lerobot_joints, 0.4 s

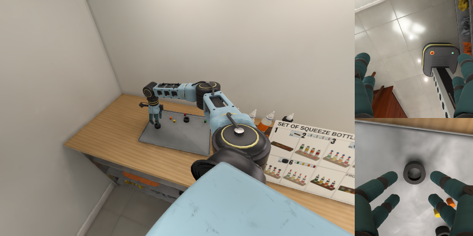R joints 73 59 -86 69 85 -78 71, 529 -433 76, 0 0 -100, 48 -88 0, 42, tips 18 -29 131, 19 29 131, -19 29 131, -19 -29 131. L joints 105 70 -94 104 -83 98 -57, 454 342 265, 0 0 -100, 0 -100 0, 112, tips 19 66 131, 19 -66 131, -19 -66 131, -19 66 131. Torso joints 781. Base. Head -54 44. Camera 102 -67 625, 41 -58 -70, -81 -58 0
{"right_j1.pos": 73.4, "right_j2.pos": 59.0, "right_j3.pos": -85.5, "right_j4.pos": 68.9, "right_j5.pos": 85.3, "right_j6.pos": -77.7, "right_j7.pos": 71.3, "right_grip.pos": 38, "right_thumb_x.pos": 18.5, "right_thumb_y.pos": -29.0, "right_thumb_z.pos": 131.4, "right_index_x.pos": 18.6, "right_index_y.pos": 29.5, "right_index_z.pos": 131.3, "right_middle_x.pos": -18.6, "right_middle_y.pos": 29.2, "right_middle_z.pos": 131.1, "right_ring_x.pos": -18.6, "right_ring_y.pos": -29.2, "right_ring_z.pos": 131.1, "left_j1.pos": 105.1, "left_j2.pos": 70.4, "left_j3.pos": -94.3, "left_j4.pos": 103.5, "left_j5.pos": -82.7, "left_j6.pos": 98.3, "left_j7.pos": -56.5, "left_grip.pos": 100, "left_thumb_x.pos": 18.6, "left_thumb_y.pos": 66.1, "left_thumb_z.pos": 131.0, "left_index_x.pos": 18.6, "left_index_y.pos": -66.1, "left_index_z.pos": 131.0, "left_middle_x.pos": -18.6, "left_middle_y.pos": -66.1, "left_middle_z.pos": 131.0, "left_ring_x.pos": -18.6, "left_ring_y.pos": 66.1, "left_ring_z.pos": 131.0, "t1.pos": 781.2, "forward.pos": 0.0, "left.pos": 0.0, "turn_left.pos": 0.0, "pan.pos": -54.5, "tilt.pos": 44.2}

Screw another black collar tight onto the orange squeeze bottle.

{"right_j1.pos": 72.7, "right_j2.pos": 58.3, "right_j3.pos": -85.6, "right_j4.pos": 67.8, "right_j5.pos": 85.3, "right_j6.pos": -76.8, "right_j7.pos": 70.9, "right_grip.pos": 38, "right_thumb_x.pos": 18.5, "right_thumb_y.pos": -28.9, "right_thumb_z.pos": 131.4, "right_index_x.pos": 18.6, "right_index_y.pos": 30.0, "right_index_z.pos": 131.1, "right_middle_x.pos": -18.6, "right_middle_y.pos": 29.4, "right_middle_z.pos": 131.0, "right_ring_x.pos": -18.6, "right_ring_y.pos": -29.4, "right_ring_z.pos": 130.7, "left_j1.pos": 105.1, "left_j2.pos": 70.3, "left_j3.pos": -94.3, "left_j4.pos": 103.4, "left_j5.pos": -82.7, "left_j6.pos": 98.3, "left_j7.pos": -56.5, "left_grip.pos": 100, "left_thumb_x.pos": 18.6, "left_thumb_y.pos": 66.1, "left_thumb_z.pos": 131.0, "left_index_x.pos": 18.6, "left_index_y.pos": -66.1, "left_index_z.pos": 131.0, "left_middle_x.pos": -18.6, "left_middle_y.pos": -66.1, "left_middle_z.pos": 131.0, "left_ring_x.pos": -18.6, "left_ring_y.pos": 66.1, "left_ring_z.pos": 131.0, "t1.pos": 781.1, "forward.pos": -0.2, "left.pos": -0.1, "turn_left.pos": 0.0, "pan.pos": -54.3, "tilt.pos": 44.3}
